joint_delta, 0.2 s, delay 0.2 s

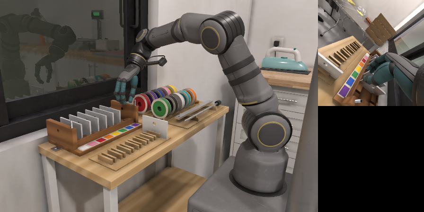R joints -29 24 -46 86 57 92 -110, 469 74 89, -2 7 -100, 4 100 7, 18, tips 12 24 105, 17 55 106, 4 55 106. Torso joints 425. Base. Camera -76 667 322, 55 -78 -30, -81 -58 2

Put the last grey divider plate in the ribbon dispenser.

R417259483752338389486500t500500500i500500500m500500500 B500500500
